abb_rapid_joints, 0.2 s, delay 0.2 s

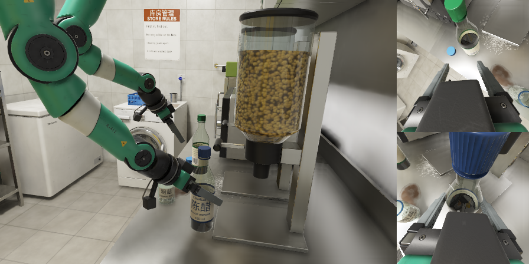R joints -46 2 43 2 6 -1, 263 68 94, 55 55 -63, 71 -70 0, 80. L joints 55 -38 107 0 -33 -21, 108 353 166, 34 48 -81, 58 -78 -22, 69. Torso joints 593. Base. Camera 331 -521 431, -15 95 -27, 99 17 3
T_ROB_R: MoveAbsJ [-45.7,1.9,43.1,1.6,6.1,-1.4], vmax, fine, tool0;
T_ROB_R: g_MoveTo 79.8;
T_ROB_L: MoveAbsJ [54.6,-38.3,106.8,-0.3,-32.6,-21.5], vmax, fine, tool0;
T_ROB_L: g_MoveTo 69.5;
Set_torso [592.7];
Set_base [0.0,0.0,0.0];

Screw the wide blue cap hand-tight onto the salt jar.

T_ROB_R: MoveAbsJ [-45.6,0.1,46.2,1.7,4.9,-1.5], vmax, fine, tool0;
T_ROB_R: g_MoveTo 80.0;
T_ROB_L: MoveAbsJ [54.6,-38.3,106.8,-0.2,-32.6,-21.5], vmax, fine, tool0;
Set_base [0.0,0.1,0.0];
